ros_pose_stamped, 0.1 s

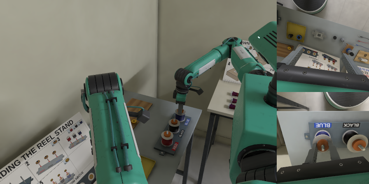R 395 -326 885, 1 0 -100, -8 100 0, 31. L 464 285 1169, 0 0 -100, 0 100 0, 110. Base. Camera 228 643 1644, 33 -77 -55, -93 -37 -3
right_pose: {position: {x: 0.3952, y: -0.3259, z: 0.8852}, orientation: {x: -0.042, y: 0.999, z: 0.001, w: 0.003}}
right_gripper: {position: 0.0306}
left_pose: {position: {x: 0.4644, y: 0.2851, z: 1.1685}, orientation: {x: 0.000, y: -1.000, z: 0.000, w: 0.001}}
left_gripper: {position: 0.1100}
base: {forward: 0.0000, left: 0.0000, turn_left: 0.000}

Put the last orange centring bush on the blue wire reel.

right_pose: {position: {x: 0.3952, y: -0.3259, z: 0.8849}, orientation: {x: -0.042, y: 0.999, z: 0.001, w: 0.003}}
right_gripper: {position: 0.0198}
left_pose: {position: {x: 0.4645, y: 0.2849, z: 1.1685}, orientation: {x: 0.000, y: -1.000, z: 0.000, w: 0.000}}
